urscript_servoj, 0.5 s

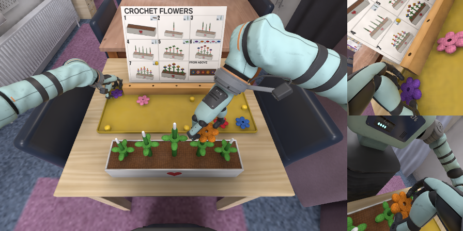R joints 81 55 -49 114 149 -98 -13, 385 -73 932, -9 -4 -100, -53 85 2, 25, tips 14 12 91, 14 62 92, 5 37 57. L joints 75 54 -69 66 91 -46 18, 693 251 746, -1 0 -100, -92 40 1, 33, tips 13 -9 94, 12 -72 97, 5 -36 62. Torso joints 153. Base. Head 0 40. Camera 206 0 1253, 58 0 -81, 0 -100 0
servoj([1.4050, 0.9548, -0.8477, 1.9968, 2.5942, -1.7165, -0.2347]) # right
rq_move(176) # right
set_thumb([0.014, 0.012, 0.091]) # right
set_index([0.014, 0.062, 0.092]) # right
set_middle([0.005, 0.037, 0.057]) # right
servoj([1.3173, 0.9404, -1.2017, 1.1457, 1.5949, -0.7958, 0.3116]) # left
rq_move(152) # left
set_thumb([0.013, -0.009, 0.094]) # left
set_index([0.012, -0.072, 0.097]) # left
set_middle([0.005, -0.036, 0.062]) # left
set_torso([0.153])
set_base([0.000, 0.000, 0.0000])
set_head([-0.0012, 0.6978])

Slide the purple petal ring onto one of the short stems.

servoj([1.3737, 0.9467, -0.8544, 1.9965, 2.5593, -1.7075, -0.2538]) # right
rq_move(184) # right
set_thumb([0.014, 0.013, 0.090]) # right
set_index([0.014, 0.059, 0.091]) # right
servoj([1.2992, 0.9143, -1.1996, 1.1093, 1.5869, -0.7718, 0.2835]) # left
rq_move(159) # left
set_thumb([0.013, -0.011, 0.094]) # left
set_index([0.013, -0.068, 0.095]) # left
set_middle([0.005, -0.037, 0.061]) # left
